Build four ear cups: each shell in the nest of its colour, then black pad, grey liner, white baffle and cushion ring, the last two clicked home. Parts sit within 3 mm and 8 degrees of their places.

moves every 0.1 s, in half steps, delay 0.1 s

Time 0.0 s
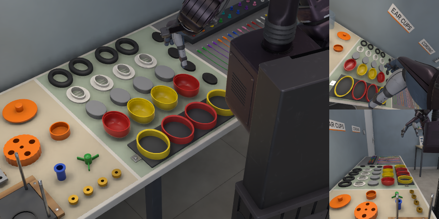C542 R503686505500600500463500593081t513490603i518589604m503590605r489590602l476588586e560616525

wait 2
Ri501500500r500491501l500498501
Rm501500500r500464495l502480506
Ri502500500m502500500r502446473l505455497
Rr502455456l506448474
Rl504466460
Rr501496480l502488467
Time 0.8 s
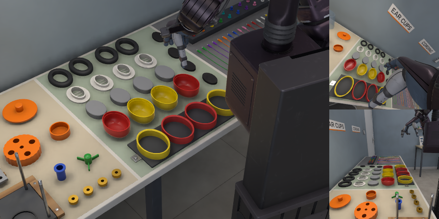C542 R503686505500600500463500593081t513490603i520589604m505590605r491534570l481536575e560616525

Rl500499487
Rt500501500i500499500m500499500r500501495l500501495
R500498500t500512501i500485501m500488500
R500496500
R500494500t500514501i500487500m500488500
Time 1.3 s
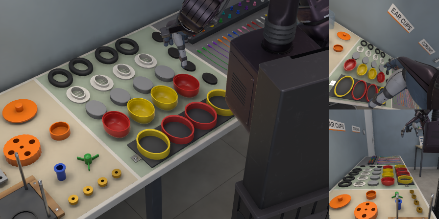C542 R503686505500600500463500593074t513496604i520581606m505583605r492534556l482533550e560616525

Rt500512500i500489500m500488500
Rt500513500i500488500m500488500
Rt500513500i500488500m500488500
Rt500512500i500488500m500488500
Rt500510500i500495500m500488500
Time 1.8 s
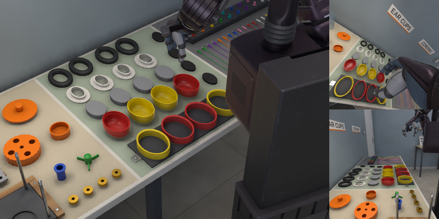C542 R503685505500600500463500593037t513514605i520562605m505565605r492534555l482533550e560616525

Rt500508500i500495500m500495500
Rt500503500i500496500m500495500 B499500502
Rt500502499i500498499m500498499 B497500507
Rt502517494i499491497m500489496r500500499l500500499 B495499516
Rt500506499i500497499m500497499r501500500l501500500 B491499525
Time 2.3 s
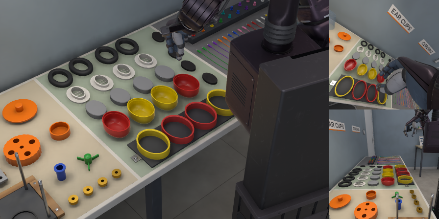C542 R503685504500600500462500592020t513523605i520555605m505556605r492534555l482533550e560616524

Rt502518494i499491498m500492497r500500498l501500499 B488498534
R500500497t499492503i501504502m500504502r500500501l500500501 B485498542
B483497549
Rr500500501 B480497556
B478496563
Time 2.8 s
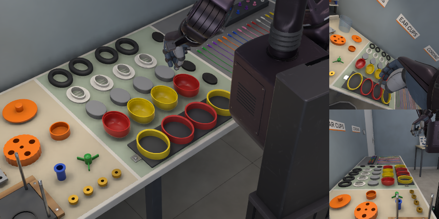C542 R503685488500600500448500585013t513528604i520553605m505553605r492534556l482533550e555616515

B476496568
B475495572
B474495575
B472495578
B472495580
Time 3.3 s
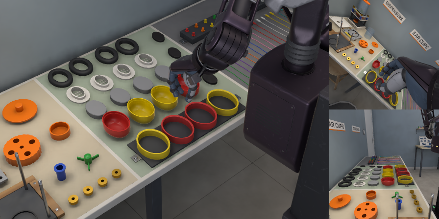C542 R508685462500600500429500570017t513525605i520554605m505554605r492534556l482533550e552616503

B472494582
B472494581
B472495579
B473495575
B474495573
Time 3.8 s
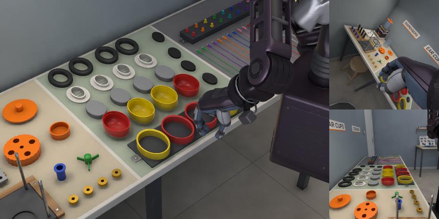C542 R522685434500600500411500545017t513525605i520554605m505554605r492534556l482533550e551616486

B476496568
B478496564
B480496557
B483497550
B485498542
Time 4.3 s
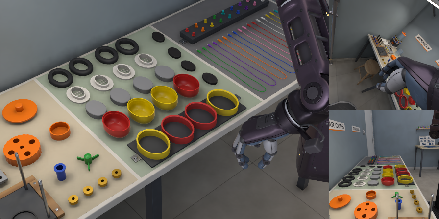C542 R540685414500600500402500521017t513525605i520554605m505554605r492534556l482533550e555616472

B488498535
B491499527
B494499518
B496500509
hold
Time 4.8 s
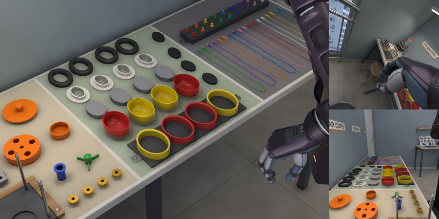C542 R551685407500600500400500508017t513525605i520554605m505554605r492534556l482533550e559616466

hold
hold
R500500500499502498500
R503502500495506494500
R507506502487512485500e490500516
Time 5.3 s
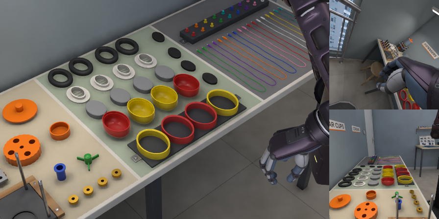C542 R551685407501600499400501509017t513525605i520554605m505554605r492534556l482533550e558616466

R513508502477520473500e485502529
R518508503468532459500e478504542
R523506502460546447500e470508551
R526498499453558435500e465512564
R526486494448572423500e461518575
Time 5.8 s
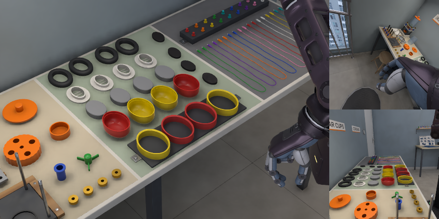C542 R555687406524594476409530527017t513525605i520554605m505554605r492534556l482533550e554617474

R521472490445586410500e457526586
R507456486443600399500e457536594
R484440484444614385500e459546603
R453426490449626368500e462558610
R413424506451634353500e469568615
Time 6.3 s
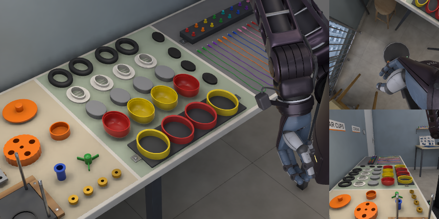C542 R557674401527531409508594534017t513525605i520554605m505554605r492534556l482533550e543627501

R374434528454638340500
R343454556454638332500
R330480587451634334500
R339502610450624351500
R359518630451620371500
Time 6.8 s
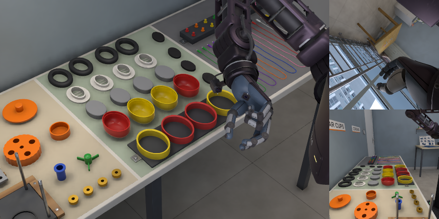C542 R520662415437520425577501436017t513525605i520554605m505554605r492534556l482533550e542646529

R388536647457614390500e548558588
R418556661463610400500e554556580
R451578668471604407500e561552572
R477594671475602411500e564550564
R494608685475606411500e572556560
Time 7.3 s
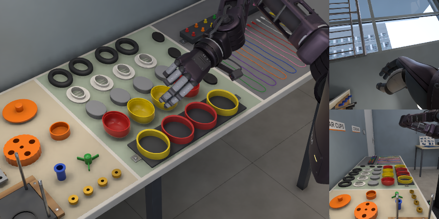C542 R497677456433571480468447422017t513525605i520554605m505554605r492534556l482533550e556660548

R493614708470612418500e579566556
R475614733465620430500e584574552
R465608744466616447500e578576539
R478604741475608464500
R505598729484598472500
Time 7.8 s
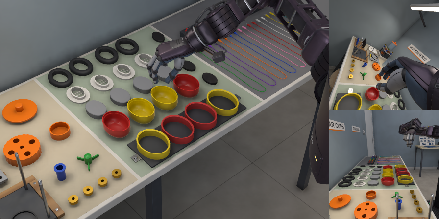C542 R493707511479598496402479506017t513525605i520554605m505554605r492534556l482533550e576677560

R534588710493588477500
R552576682499574480500
R558560650501562483500
R557546620504550486500
R546530589505536490500
